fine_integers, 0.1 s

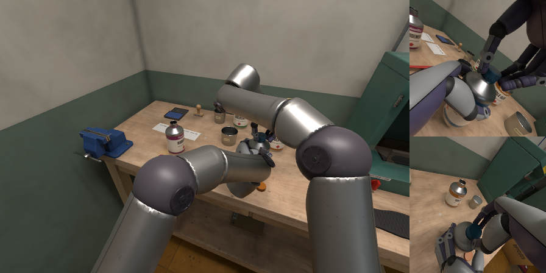R 586 -239 195, 0 1 -100, 23 -97 0, 31, tips 10 24 136, 24 74 138, 6 71 138, -13 66 134. L 596 -249 120, 46 -82 -35, -87 -49 0, 68, tips 18 -10 136, 26 -94 138, 5 -95 138, -16 -98 134. Camera 58 -4 580, 81 -4 -59, -4 -100 0
58603,-23931,19536,-31157,-3611,-84,3137,1029,2421,13620,2446,7363,13825,550,7053,13793,-1311,6593,13354,59604,-24926,11990,18941,-11054,13183,6809,1768,-1004,13641,2643,-9426,13791,550,-9499,13752,-1598,-9761,13378

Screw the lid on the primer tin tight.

58603,-23928,21636,-31156,-3530,-75,3625,1129,2121,13620,2446,7763,13825,550,7453,13793,-1311,7093,13354,59586,-24907,12047,18992,-11025,13202,5350,2036,-4447,13126,2637,-7870,13796,450,-8296,13551,-1705,-9235,13372
